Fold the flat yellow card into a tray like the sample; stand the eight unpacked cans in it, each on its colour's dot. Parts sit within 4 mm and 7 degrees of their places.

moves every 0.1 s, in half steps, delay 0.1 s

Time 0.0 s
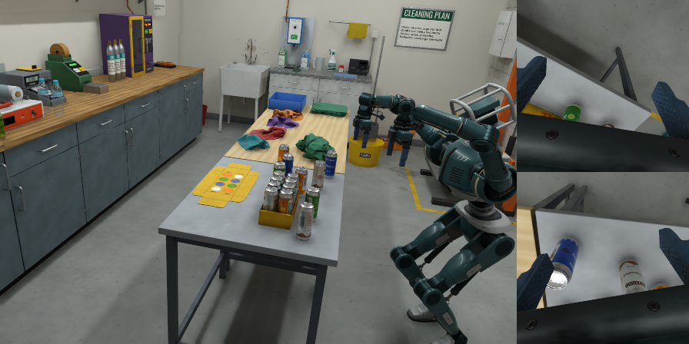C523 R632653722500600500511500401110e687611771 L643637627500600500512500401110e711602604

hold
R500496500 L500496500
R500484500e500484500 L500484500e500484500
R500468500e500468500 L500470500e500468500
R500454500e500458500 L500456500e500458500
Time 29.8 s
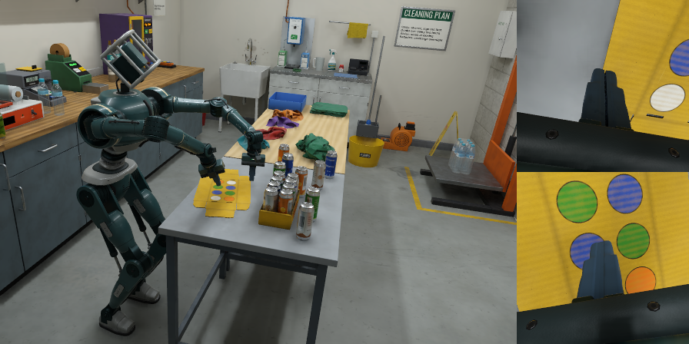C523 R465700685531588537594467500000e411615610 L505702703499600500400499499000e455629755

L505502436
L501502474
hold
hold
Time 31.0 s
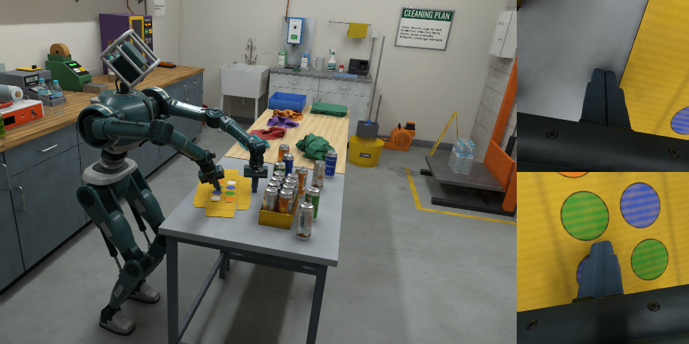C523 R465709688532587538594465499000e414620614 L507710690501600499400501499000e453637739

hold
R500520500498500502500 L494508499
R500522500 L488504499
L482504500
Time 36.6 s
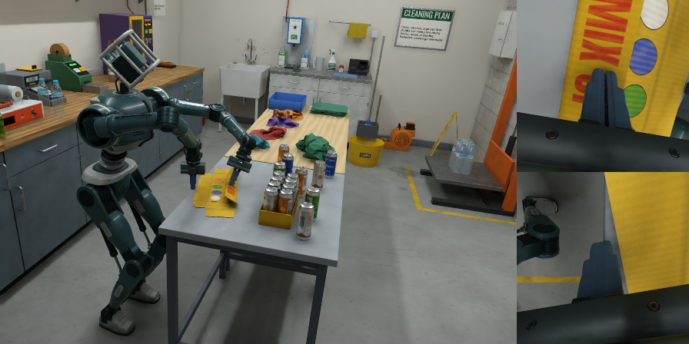C523 R434711689500600500600500501000e418612630 L479704690469586461406465499001e453639770

R528508499500500500500
R526508499
hold
R514498499
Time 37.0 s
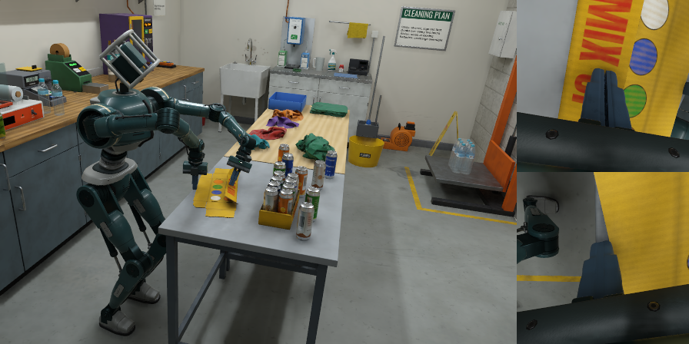C523 R436711689499600500600501501000e418613630 L479704690469586461406466499001e453639770

R516488500
R518478500
R520472498
R522470498
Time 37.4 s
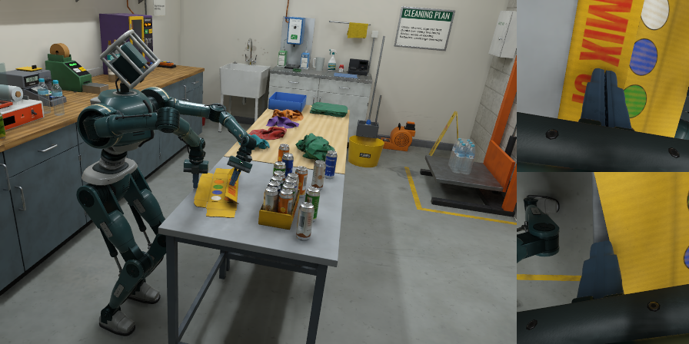C523 R437709689498600500600502501000e418612630 L479704690469587460406466499000e453639770

R528468499
R532468499503502494500
R538470500507500489500
R542474498514500483500
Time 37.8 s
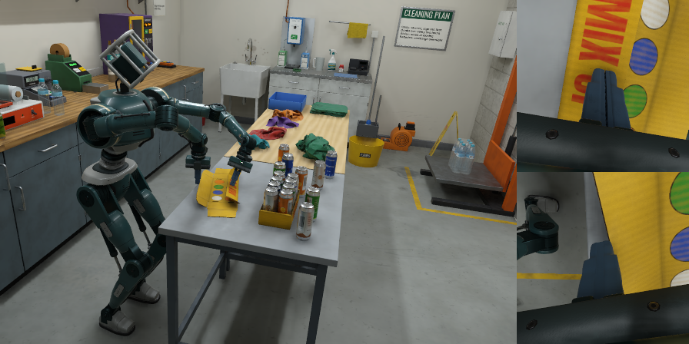C523 R439703689499600500600501501000e417610629 L480704691470587460406467498000e453638770

R549482497520500478500
R555492496525500472500e484492458
R559502492527498471500e485500456
R559510492527498473500
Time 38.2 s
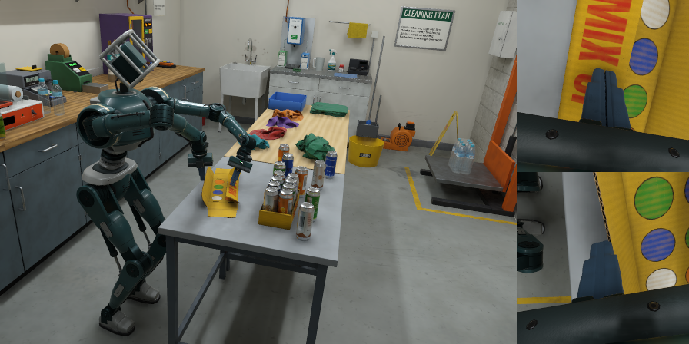C523 R447699689513598516599487502000e414607622 L480704691470587460406467498000e453639770

R551512493527496475500
R547514493525494474500
R545520493520494478500
R539524494511498487500
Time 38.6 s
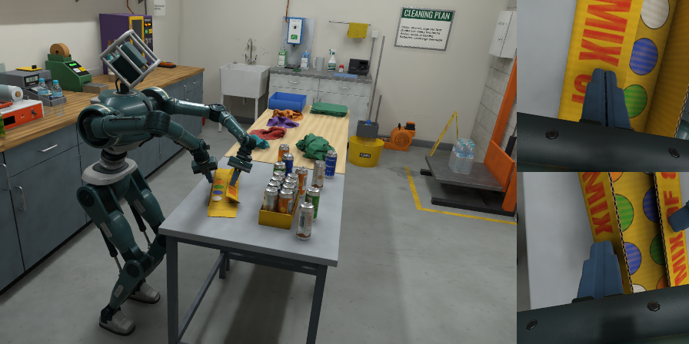C523 R456700688528589535595470502000e412611613 L480704691470587460406467498000e453639771

R533528493
R525530495
R515526494 L494518503
R505512494 L498504502
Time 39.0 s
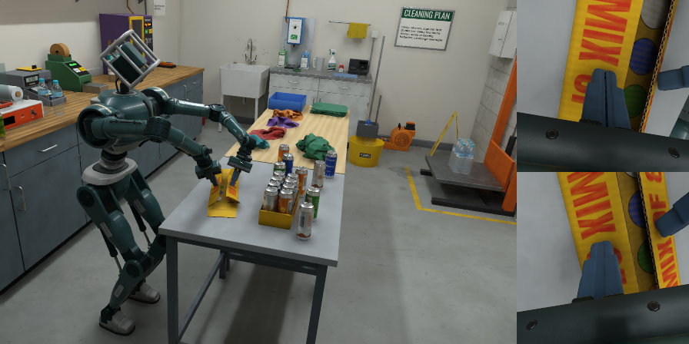C523 R461704688531587539594466501000e412616611 L480704691470587460406467498000e453639770

R497500494 L506486503504502500500
R483488494493502505500e496476502 L520474502506502497500
R468478495489504509500e497460512 L532472501511504493500
R460478500482506516500e501460524 L542478498518506484500
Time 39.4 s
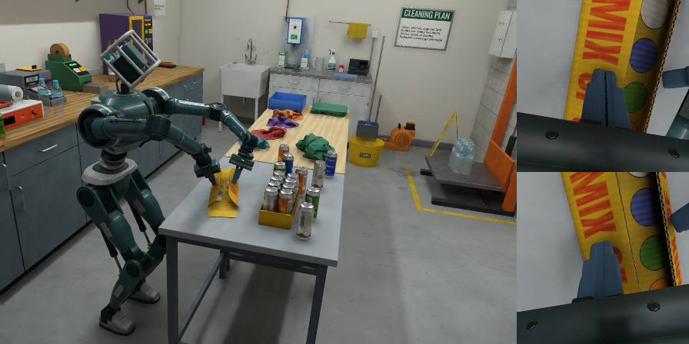C523 R458702688530588536595468502000e412614611 L483700691471588463405468498000e454637770

R458484502473508523500 L545484497525508476500
R455490505471506527500 L545490495529506475500
R453492505471506527500 L547494495529506473500
R449496503473504525500 L549498495527504475500
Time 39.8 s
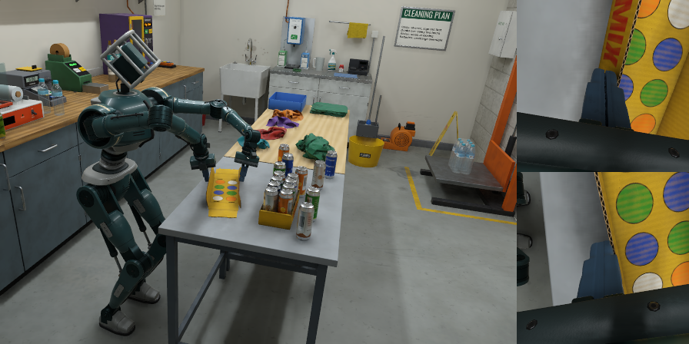C523 R449699688516597518599484501000e413607618 L492697690484597482401483498000e455631760

R453488503476502522540 L548496503522502478500
R476462497487500513540 L530490539510500479500
R503438490497500506540 L512486578496500479500
R540452466506500503540 L499484600488500479500e486466633
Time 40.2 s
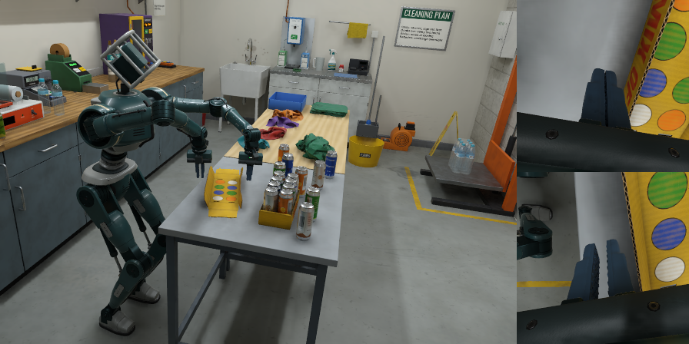C523 R442693688504600505600496501015e414604625 L500696695500600494400500499000e455627754

R571486441512500503540 L497484600488500481500
R586506427514500503540 L498484596490500481500
R588508425514500503540 L500484599490500481500
R586506429514500503540 L499482600488500481500
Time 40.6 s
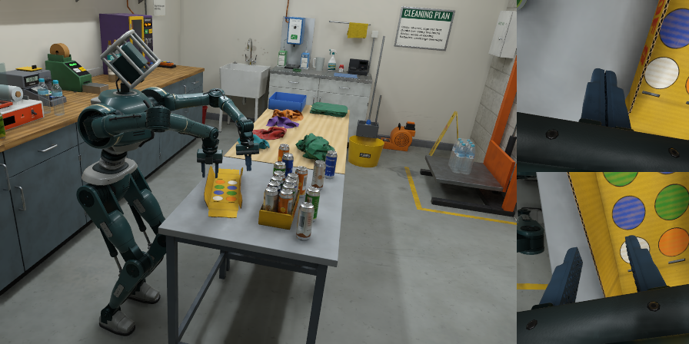C523 R457689676501599513600499501051e412607615 L499692716515598486401515498000e450621781

R580506432514500503540 L498486592490500483500
R553506455508500501532 L500492558495500489500
L500498520498500496500
R502500500
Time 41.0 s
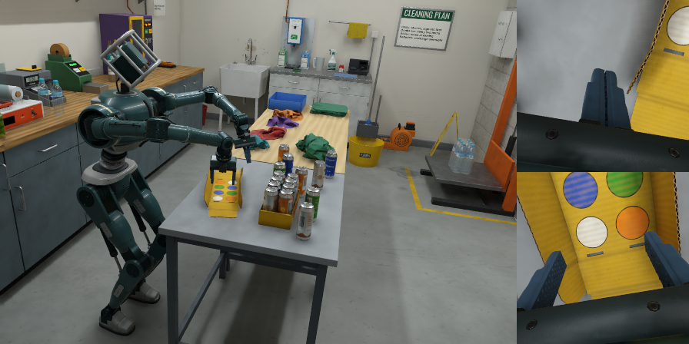C523 R470690665499598521600501501087e412617611 L499690732525595480403525497000e440622800

hold
R500500500
hold
R504500500 L504500500
R514500503500498500500 L514500503500500502500
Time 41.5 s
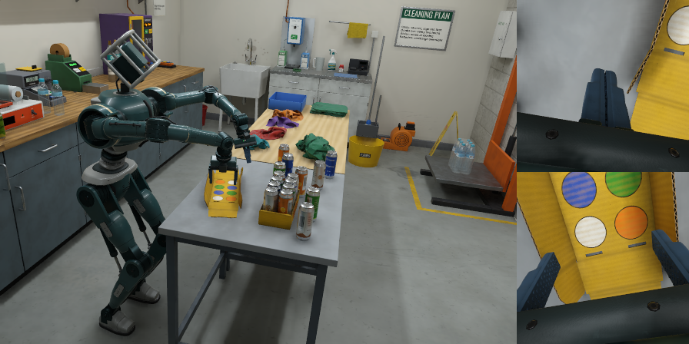C523 R470690665500598520600500501096e412617611 L499690732526595480403526497000e440622800

R515520506 L518500504
R510556503e512530515
R502582500e509538511
R498586500
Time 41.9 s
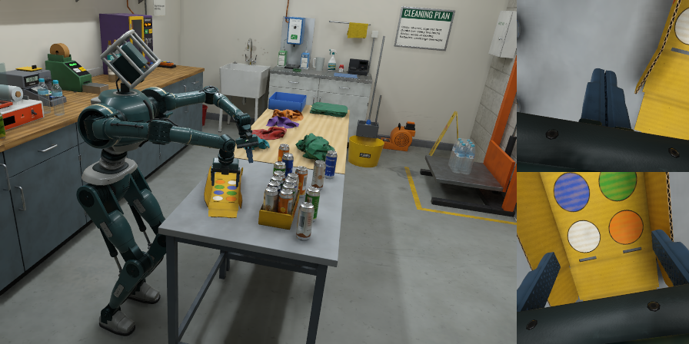C523 R473695666499598521600500502096e414620613 L502690732525595480403525497000e441622799

R500568500 L498522500502500502500
R500546500 L498558500
R500528500 L484570498501500512500
R498524500 L464546500499500526500
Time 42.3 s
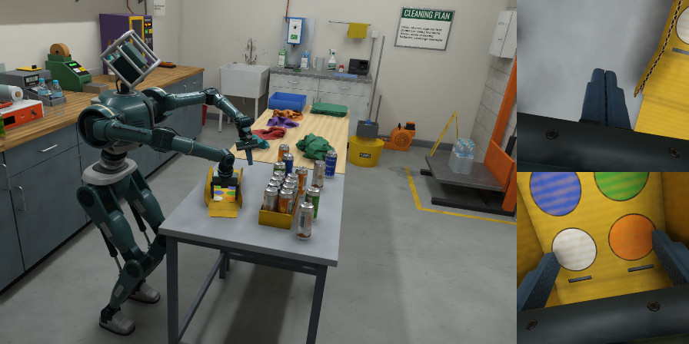C523 R473709666499598521600500502096e415628615 L501695732524595480403524497000e442624798

R498528500 L450520501499500532500e502502496
L445508502499500530500
L448504500500500522500
L450502495
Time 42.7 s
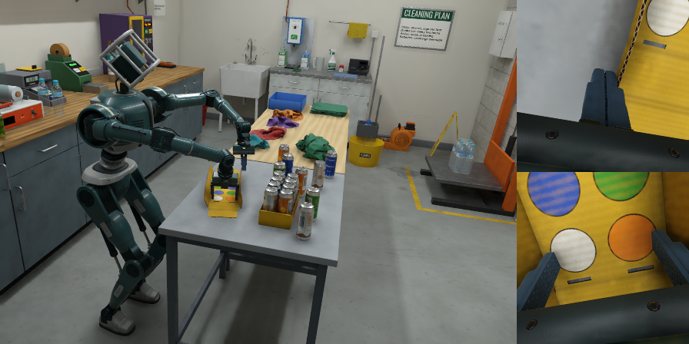C523 R473710666500598521600500502096e415628616 L492701732505598479400504497000e442626797

L454502481
L459502466500500502500
L473502453
R498528500 L486502446
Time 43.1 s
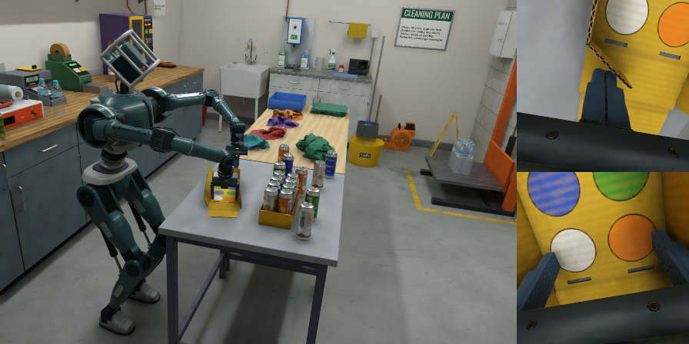C523 R473710666500598520600500502096e415628616 L482701729501598479400500497000e441626799

L500502448
L515500449
L529502455e525498452
L542502462e523498452
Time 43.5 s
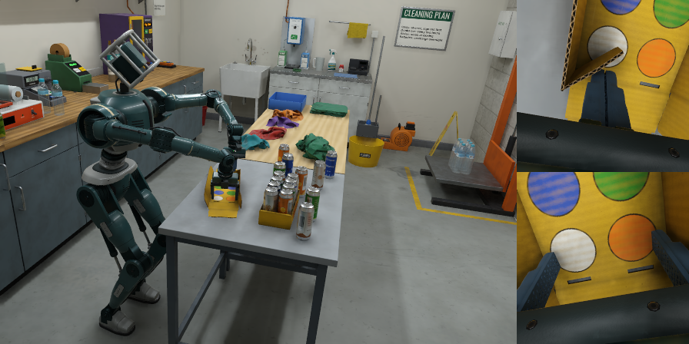C523 R473710666500598520600500502096e415628616 L481701718500598480400500497000e446626792

L541502474
L528502487
L506496499
L485488506
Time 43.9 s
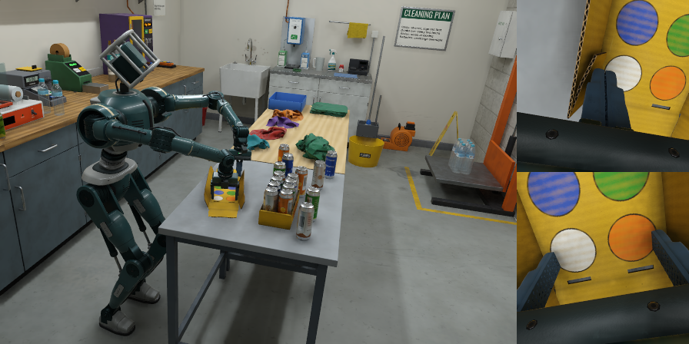C523 R473710666500598520600500502096e415628616 L487701713500598480400499497000e449626784

L474476513
L472464517
L464458520500500504500
L445458524501500508500
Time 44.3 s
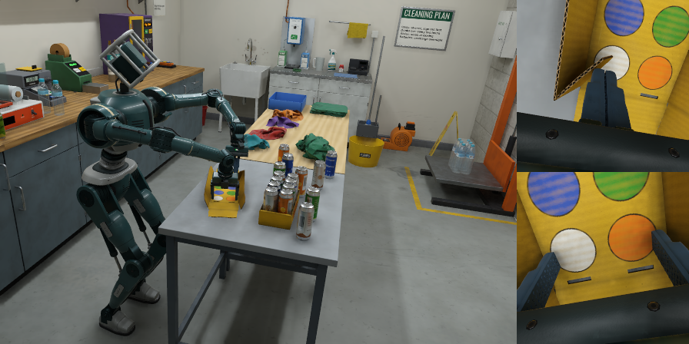C523 R473710666500598520600500502096e415628616 L483696715501598479400500497000e447623789

L424468530501500512500
L414486535500500516500
L405500538500500520500e464502551
L404504536500500522500e465500545
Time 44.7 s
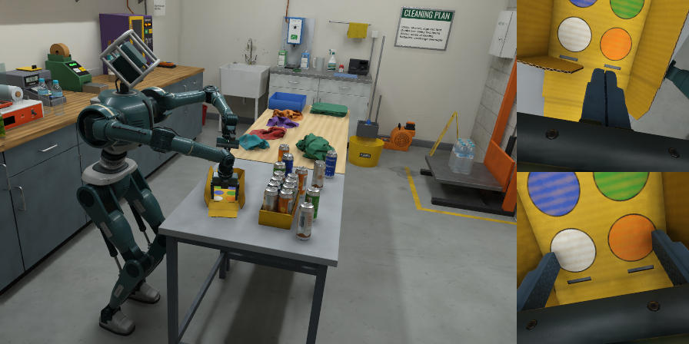C523 R473710666500598520600500502096e415628616 L468689721494598479400493497000e441621799

L406504536500500522500
L405504538500500522500
L429502529500500516500
L465502512
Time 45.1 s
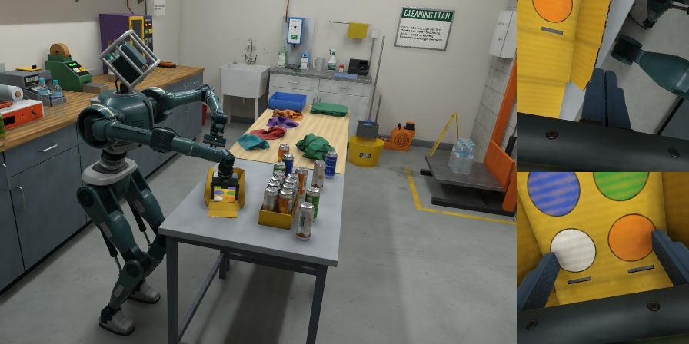C523 R473710666500598520600500502096e415628616 L447690729480595478402478497000e433622809

L494502501
hold
L504502500500500502500
hold
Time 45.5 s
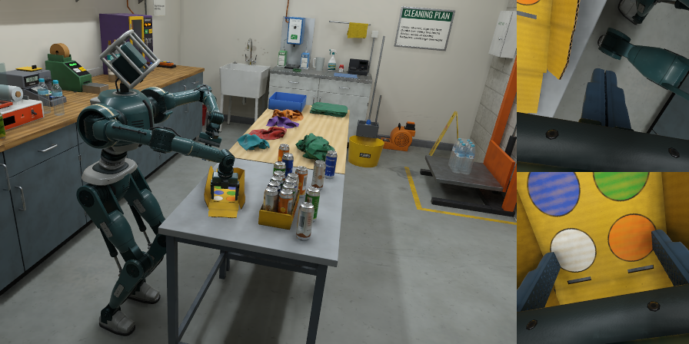C523 R473710666500598520600500502096e415628616 L442690730477595479403475497000e431623811

L504502498
R498526500 L504522498
R498524500 L506560499500500498500
R498522500 L518570500501500490500
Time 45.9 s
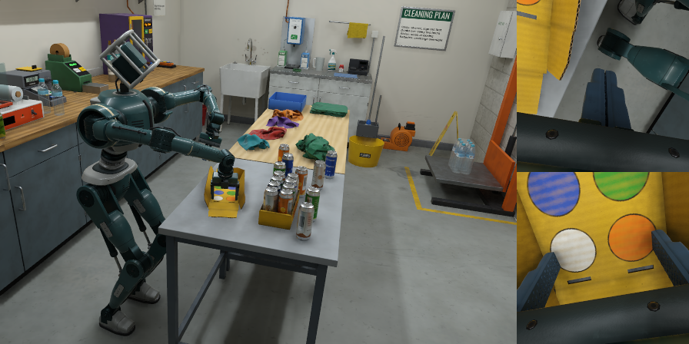C523 R473710666500598520600500502096e415628616 L442691730476595478403475497000e431624811

L538546500501502474500
L554520502500500466500
L558506504501500470500e498490504
L558504504500500480500
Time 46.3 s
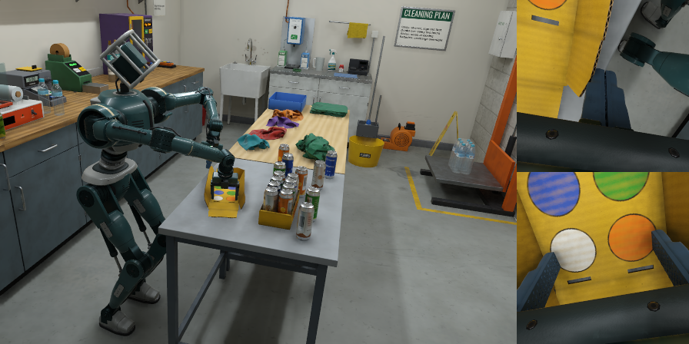C523 R473710666500598520600500502096e415628615 L449701731491597479401490497000e432626810

L559504496501500490500
L552504483
L546502467
L535500455
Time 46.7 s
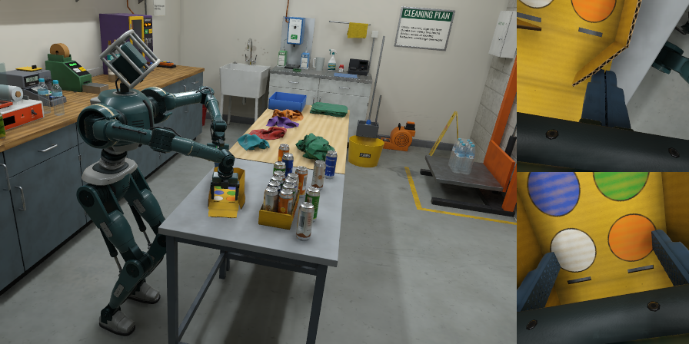C523 R473710666500598521600500501096e415628615 L460701730500598480400499497000e434625808

L521500450
L505502448
L491502449
L477502453
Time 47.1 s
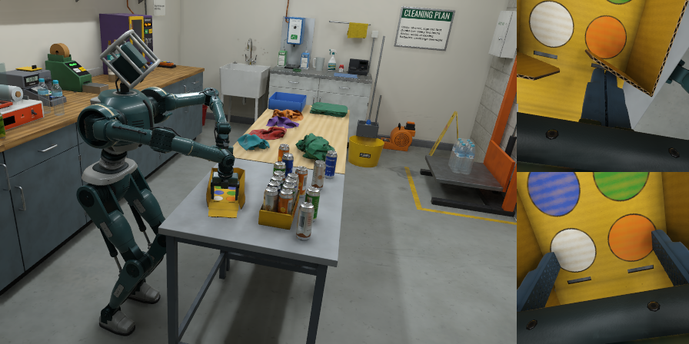C523 R473710666500598520600500501096e415628615 L464701720500598480400499497000e442625799

L462502460e515492475
L465502472
L481500488
R498516500500498500460 L502494500
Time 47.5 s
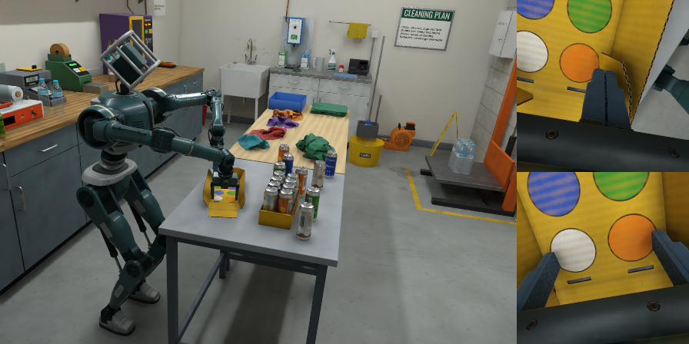C523 R473710666500598521600500501096e415629615 L458701712500598480400500497000e445624793

R498504500500498500460 L519488508
R498476500500498500460 L531476513500500500540
R498438500 L531464515500500500540
R504410496e493448491 L531456515500500500540
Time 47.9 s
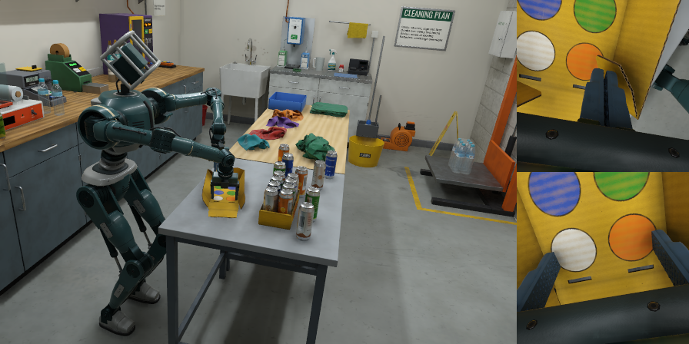C523 R473708666500598521600500502096e415627615 L461698713500598480400500497006e444623794

R513408491500500498460e492446495 L533458512500500500540
R534434482501500492460 L538474502500500500540
R562470464499500486460 L545492491500500500540
R581496452500500482460 L538520486500500500540
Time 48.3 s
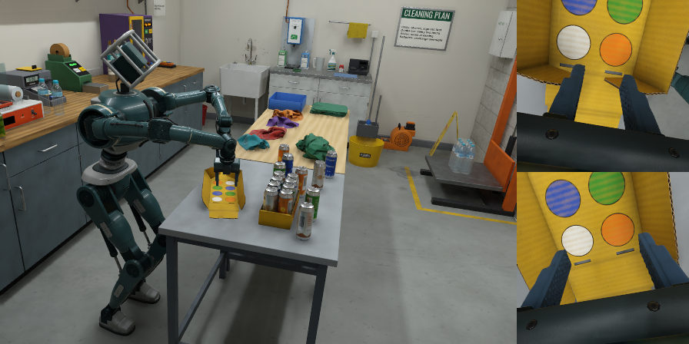C523 R476691664503598521600497502067e413618613 L467690715500598479400499497042e443620795

R588506449500500480460 L521554490500500500540
R588506449500500478460 L504576498500500500536
R588506449500500478460 L500580500
R567506459500500482500 L498566500
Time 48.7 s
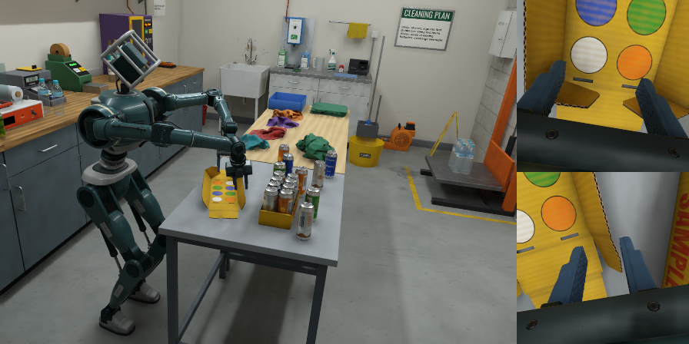C523 R494690654516596521599483502031e415623617 L473699713500598480400499497078e446624791

R534504480 L498544500
L500528500e503504494
L500522500
L500518500
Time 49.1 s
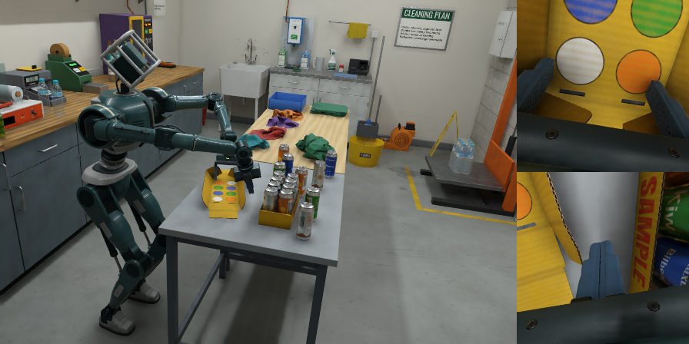C523 R503691649523595521597475503000e417628621 L472710713500598479400499497096e447628789

hold
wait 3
R504502500
R504504500
R504504500
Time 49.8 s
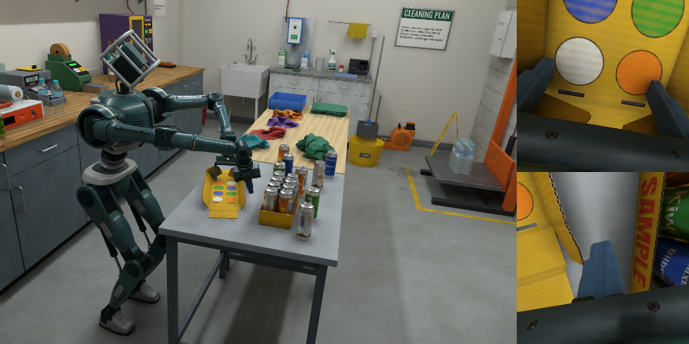C523 R503691649524595521597475502000e417628621 L473710713501598479400500497096e447628789

hold
hold
hold
R500538502500500502500
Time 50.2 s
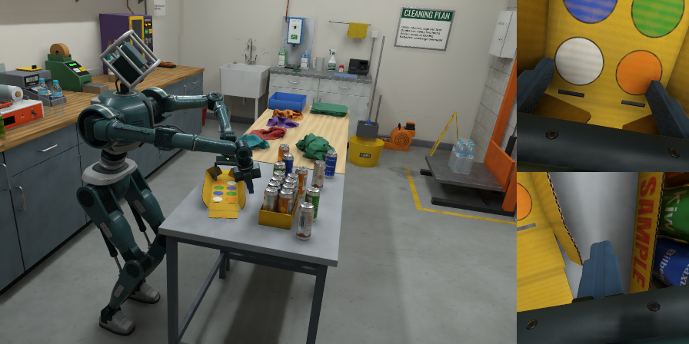C523 R503691649524595521597475502000e417628621 L473710713501598479400500497096e447628789

R494568501499500506500
R474562501500500520500
R456530497501500532500
R446510496501500532500
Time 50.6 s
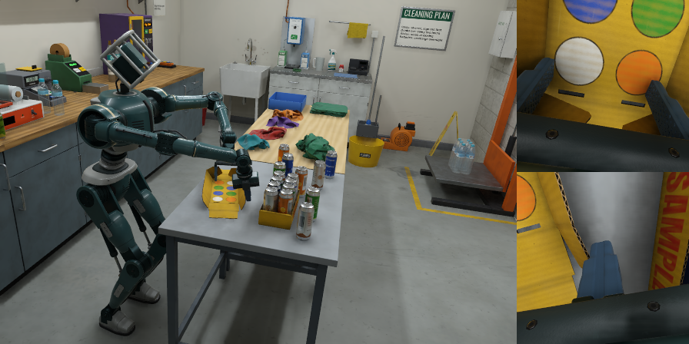C523 R499701649515597521599484502000e418634624 L473710713501598479400500497096e447628789

R446506496499500526500
R448504498498500516500
R449502507
R453502523e483468450
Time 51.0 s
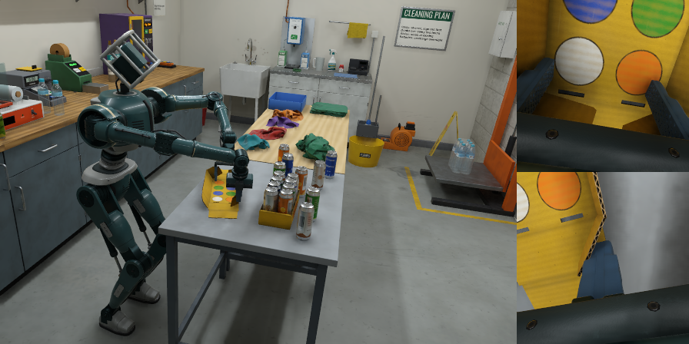C523 R488702649500598521600499502000e417633622 L473710713501598479400500498096e447628789

R461502542
R478502552
R493502551
R507500551
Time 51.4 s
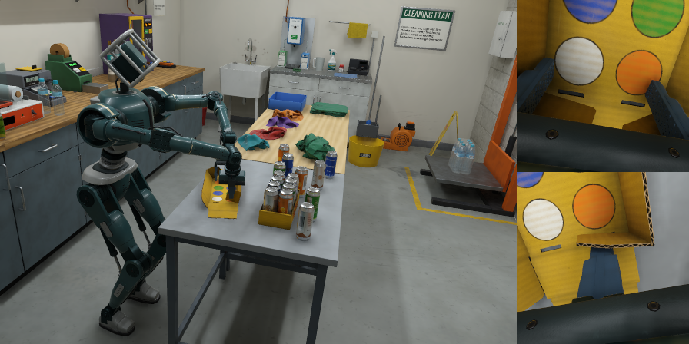C523 R481702657500598520600500502000e415628615 L473710713501598479400500498096e447627789

R519500550
R534502542
R543502533
R532500519
